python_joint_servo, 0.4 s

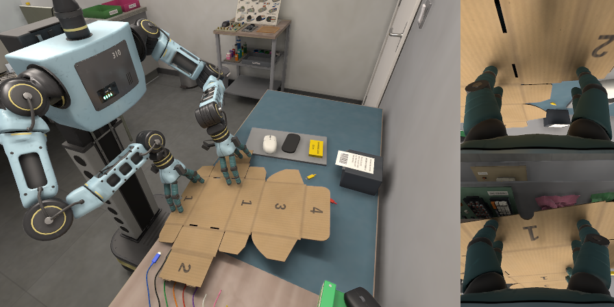R joints 27 36 -71 127 14 -95 -12, 358 -90 817, 40 -2 -91, 6 100 0, 112, tips 19 -65 131, 19 67 131, -19 66 131, -19 -66 131. L joints 48 23 -70 102 30 -90 -19, 493 51 854, 41 2 -91, -6 100 0, 112, tips 18 66 131, 19 -67 131, -19 -66 131, -19 66 131. Torso joints 713. Base. Camera 724 -505 1467, -32 67 -67, 92 38 -6
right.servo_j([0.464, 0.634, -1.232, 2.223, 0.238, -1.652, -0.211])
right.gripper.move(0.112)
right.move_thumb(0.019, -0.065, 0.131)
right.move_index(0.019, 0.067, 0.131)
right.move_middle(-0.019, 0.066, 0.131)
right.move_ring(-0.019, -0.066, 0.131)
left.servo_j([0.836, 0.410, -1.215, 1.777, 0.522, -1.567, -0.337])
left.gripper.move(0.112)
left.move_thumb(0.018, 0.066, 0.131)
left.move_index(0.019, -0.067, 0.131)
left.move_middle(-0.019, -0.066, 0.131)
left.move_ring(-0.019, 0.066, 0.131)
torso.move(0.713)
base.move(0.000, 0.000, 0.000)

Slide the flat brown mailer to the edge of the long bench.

right.servo_j([0.449, 0.645, -1.236, 2.223, 0.227, -1.633, -0.198])
right.gripper.move(0.101)
right.move_thumb(0.020, -0.060, 0.133)
right.move_index(0.019, 0.066, 0.131)
left.servo_j([0.840, 0.409, -1.211, 1.783, 0.527, -1.577, -0.338])
left.gripper.move(0.111)
left.move_thumb(0.019, 0.066, 0.131)
left.move_index(0.019, -0.066, 0.131)
